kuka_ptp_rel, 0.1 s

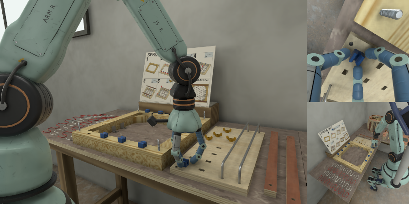R joints 39 14 127 14 31 -51, 267 -235 19, 0 1 -100, 100 0 0, 30, tips 0 -23 147, 20 11 146, -20 12 146. Torso joints 152. Base. Camera -200 -458 283, 81 56 -18, 56 -83 -4

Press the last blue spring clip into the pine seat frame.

GRIP(25.4)
SET_thumb({thumb_x 0.0, thumb_y 5.5, thumb_z 0.3})
SET_index({index_x -4.6, index_y -2.1, index_z 0.3})
SET_middle({middle_x 4.6, middle_y -1.6, middle_z -0.4})
